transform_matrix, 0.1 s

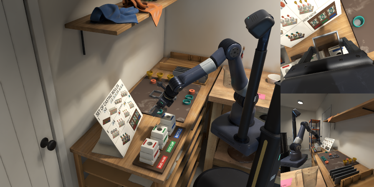R 302 486 168, 43 21 -88, 42 -91 -1, 98. Base. Camera -743 1324 1050, 72 -49 -50, -57 -82 -1
matrix: 0.799 0.424 0.426 0.302 0.371 -0.906 0.206 0.486 0.473 -0.006 -0.881 0.168; gripper: 0.098
base: 0.000 0.000 0.000

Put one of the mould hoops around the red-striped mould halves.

matrix: 0.786 0.456 0.418 0.256 0.399 -0.890 0.219 0.531 0.472 -0.005 -0.881 0.167; gripper: 0.089
